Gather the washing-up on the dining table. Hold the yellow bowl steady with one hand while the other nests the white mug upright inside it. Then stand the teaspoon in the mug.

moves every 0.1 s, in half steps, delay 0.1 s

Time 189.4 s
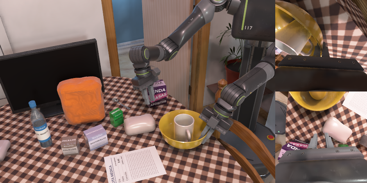C534 R502666478515598485430500429024e529635547 L551682428453587486572530438004e635618479

R427506578513500513500
R427510578513500513500
R434528570513500513500
R443548559512500512500
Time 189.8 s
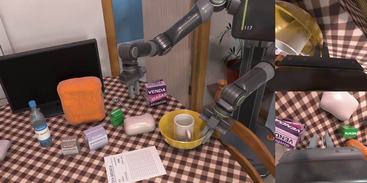C534 R485668494505600495430500429024e524631555 L551682428453587486572530438004e635618479

R464566537
R486576520
R499566506
R503546502
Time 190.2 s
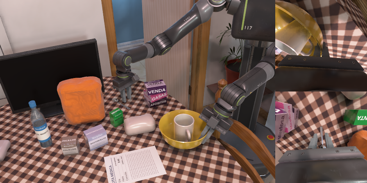C534 R476682503501600500430501429024e524634558 L551682428453587486572530438004e635618479

R504522500
R503506502
hold
hold
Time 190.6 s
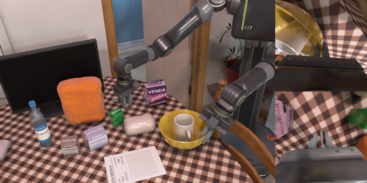C534 R476689503500600500430500429024e526636558 L551682428453587486572530438004e635618479

hold
R503500499
R503504499499500502500
R503506499
R503508502
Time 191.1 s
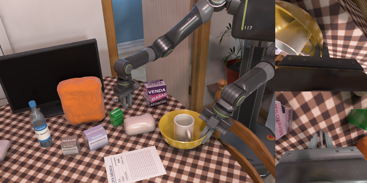C534 R476690503500600500430500429024e526636557 L551682428453587486572530438004e635618479

R503506499
R503506499
R503506499
R503508502
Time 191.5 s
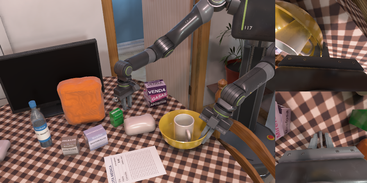C534 R476692503500600500430500429024e527636557 L551682428453587486572530438004e635618479

R503508502
R503498502 L507496504500500500500
hold
hold
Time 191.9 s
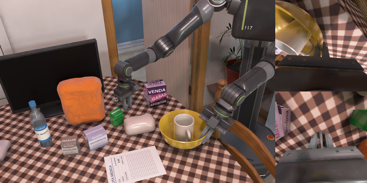C534 R476692503500600500430500429024e527636556 L551682428453587486572530438004e635617479

L509496505
hold
hold
R503498502499500502476
